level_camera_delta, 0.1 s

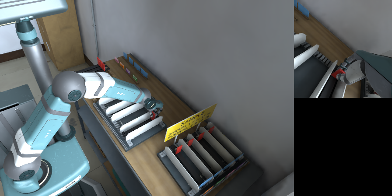R 98 850 705, -7 100 -1, 83 7 55, 5, tips 15 35 124, 24 54 125, 6 55 124. Base. Camera 948, 5 72 70, 100 -7 0

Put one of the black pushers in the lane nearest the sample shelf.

R499474499500500500512t500495500i501509500m500507500 B500500500
